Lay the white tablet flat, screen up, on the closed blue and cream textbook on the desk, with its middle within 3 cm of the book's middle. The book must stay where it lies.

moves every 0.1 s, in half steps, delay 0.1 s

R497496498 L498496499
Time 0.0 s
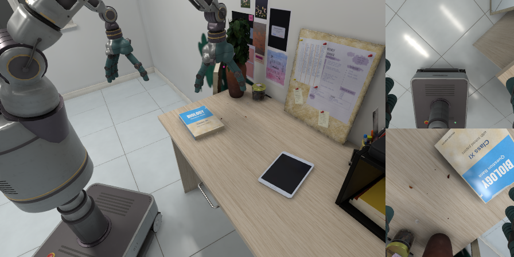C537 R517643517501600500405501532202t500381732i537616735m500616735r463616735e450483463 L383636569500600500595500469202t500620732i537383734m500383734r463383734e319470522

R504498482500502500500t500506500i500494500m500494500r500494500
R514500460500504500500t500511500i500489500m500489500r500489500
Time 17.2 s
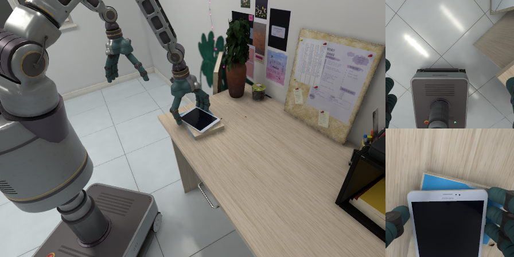C537 R475678514508600504577491563138t500413732i537578734m500579734r463579735e426488497 L383636569500600500595500469202t500620732i537383734m500383734r463383734e320470522

R496446499t500494500i500508500m500507500r500507500
R493428502499500502500t500490500i500513500m500512500r500512500
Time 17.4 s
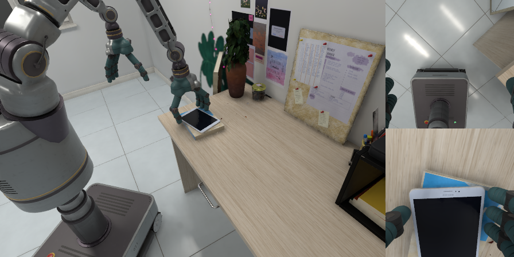C537 R474673513508600504578491563141t500412732i537581734m500581735r463581735e423484496 L383636569500600500595500469202t500620732i537383734m500383734r463383734e319470522

R488412508496500505500t500487500i500517500m500516500r500516500e428462520
R486404512494500508500t500487501i500517500m500517500r500517500e419464525
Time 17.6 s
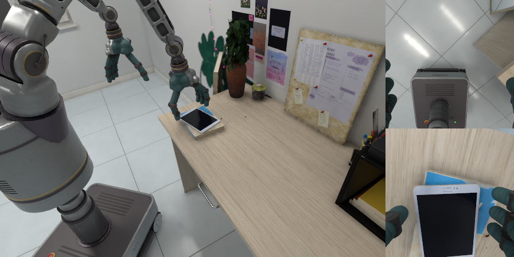C537 R474667514507600505578492562153t500407732i537589735m500588735r463589735e421481496 L383636569500600500595500469202t500620732i537383734m500383734r463383734e319470522

R483404518494500508500t500484500i500515500m500515500r500515500e423470523
R485410519494500508500t500487501i500512500m500512500r500513500
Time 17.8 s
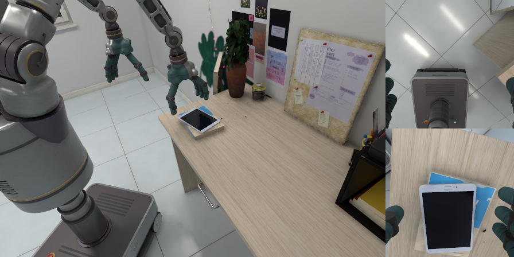C537 R472655516504600503578495562178t500396732i537602735m500602735r463602735e410474497 L383636569500600500595500469202t500620732i537383734m500383734r463383734e319470522

R484430518494500508500i500511500m500511500r500511500
R486448514t500494500
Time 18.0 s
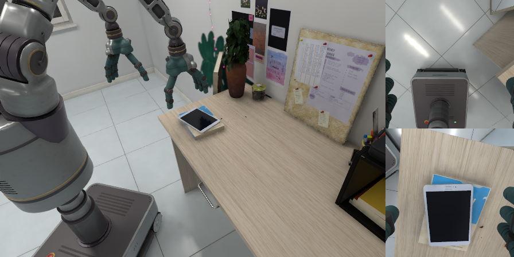C537 R471648518501600502578498562193t500388733i537610735m500610735r463610735e405471497 L383636569500600500595500469202t500620732i537383734m500383734r463383734e319470522

R491472508t500495499
R496488502496498502500t500497499
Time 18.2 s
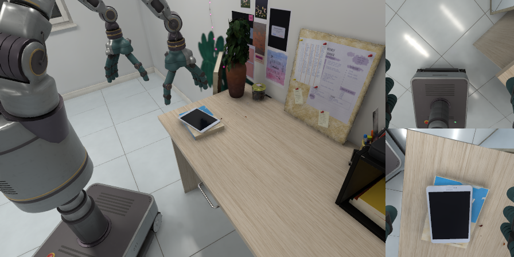C537 R470645519501600501578499562198t500386733i537613735m500613735r463613735e404470497 L383636569500600500595500469202t500620732i537383734m500383734r463383734e319470522

hold
hold
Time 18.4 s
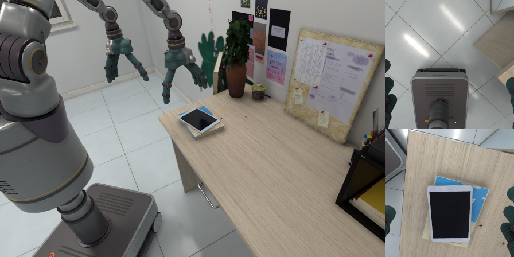C537 R470645519500600500578500563200t500384732i537613735m500613735r463613735e402470497 L383636569500600500595500469202t500620732i537383734m500383734r463383734e319470522

R497496498
hold
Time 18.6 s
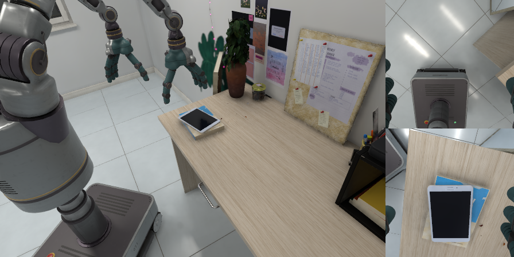C537 R470645519500600500578500563200t500384732i537613735m500613735r463613735e402471498 L383636569500600500595500469202t500620732i537383734m500383734r463383734e319470521

hold
R496494499
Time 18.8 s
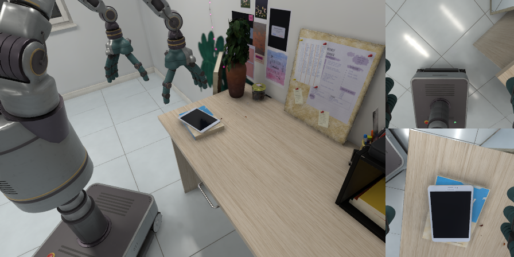C537 R470645519500600500578500563201t500384732i537613735m500613735r463613735e402470498 L383636569500600500595500469202t500620732i537383734m500383734r463383734e319470521

hold
hold
hold
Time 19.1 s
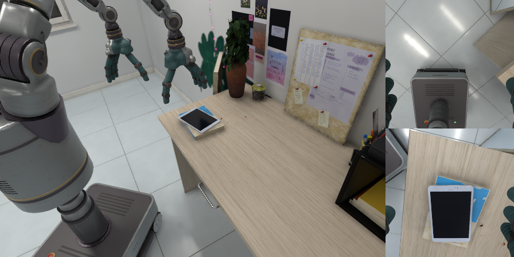C537 R470645519500600500578500563201t500384732i537613735m500613735r463613735e402470498 L383636569500600500595500469202t500620732i537383734m500383734r463383734e319470521

hold
hold
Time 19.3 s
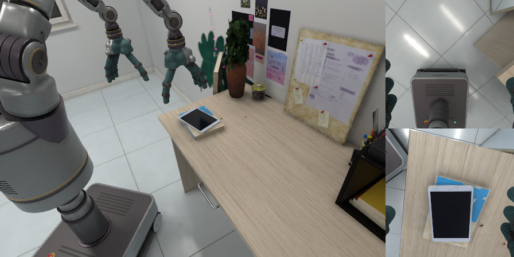C537 R470645519500600500578500563201t500384732i537613735m500613735r463613735e402470498 L383636569500600500595500469202t500620732i537383734m500383734r463383734e319470521

hold
hold
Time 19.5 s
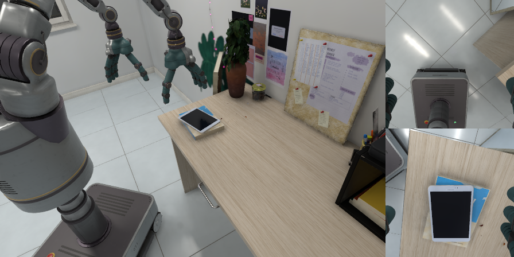C537 R470645519500600500578500563201t500384732i537613735m500613735r463613735e402470498 L383636569500600500595500469202t500620732i537383734m500383734r463383734e319470521

hold
hold
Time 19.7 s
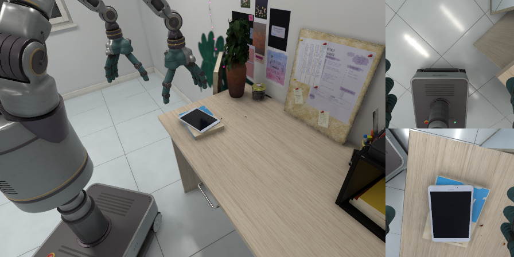C537 R470645519500600500578500563201t500384732i537613735m500613735r463613735e402470498 L383636569500600500595500469202t500620732i537383734m500383734r463383734e319470521

done
